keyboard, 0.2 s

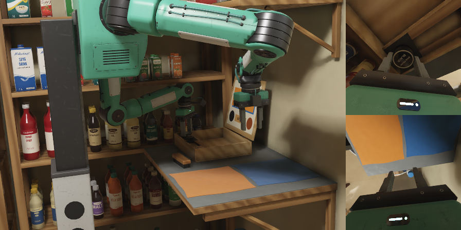R 256 342 1396, 1 100 1, 96 -1 28, 50. L 42 488 1932, 2 100 0, -48 1 -88, 54. Base. Camera 560, -1 20 98, 100 5 0

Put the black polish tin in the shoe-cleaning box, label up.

L> f3 w1 x5
